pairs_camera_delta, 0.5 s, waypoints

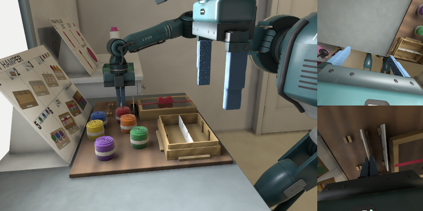R -140 -6 930, 3 94 33, 99 -6 10, 2. L 85 -27 369, 3 94 34, -13 -34 93, 110. Base. Camera 357, -3 -94 -34

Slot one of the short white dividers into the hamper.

R: position x=+23 y=-62 z=-52 rotation rx=+0.0 ry=-8.5 rz=-3.3 grip=-2 | L: position x=+0 y=+0 z=+0
